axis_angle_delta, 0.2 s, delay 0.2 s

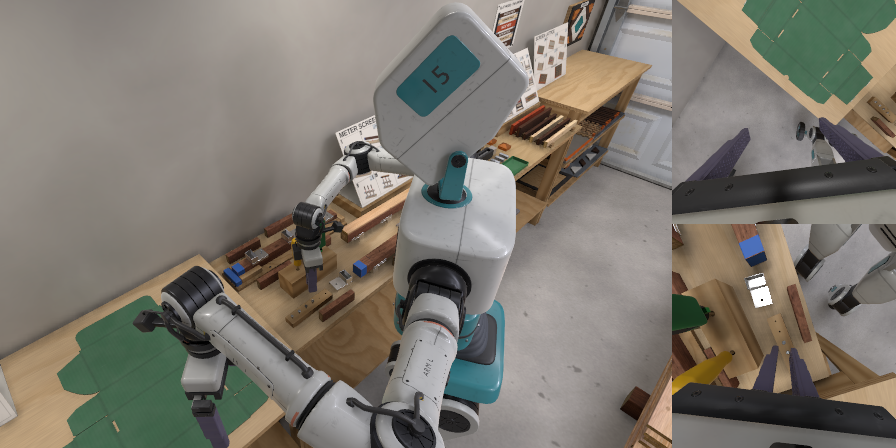R 396 -27 107, 0 0 -100, -54 84 0, 21. L 346 455 358, 0 0 -100, 33 -94 0, 128. Base. Camera 63 718 1020, 25 -72 -64, -95 -32 -1

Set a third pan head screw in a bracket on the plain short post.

right position: 0.0 -0.1 -1.3; rotation: 0.03 0.01 1.00 0.5
left position: 0.0 0.0 0.0
base: 0.0 0.0 0.0
